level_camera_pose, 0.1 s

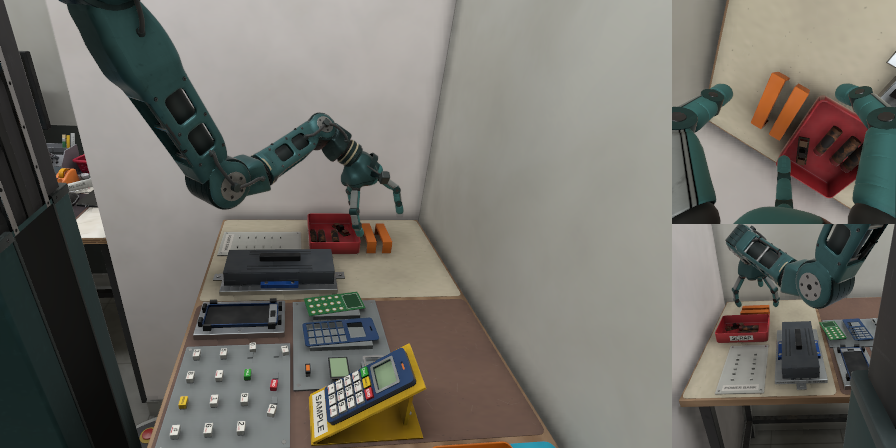R 109 418 850, 30 95 0, -95 30 -4, 122, tips 0 -69 153, 60 35 153, -60 35 152. Base. Camera 496, 3 46 89, 100 -5 0
R527604463530595500405530496122t500500500i500500500m500500500 B500500500

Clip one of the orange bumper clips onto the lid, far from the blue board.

R533607467533594503406533491122
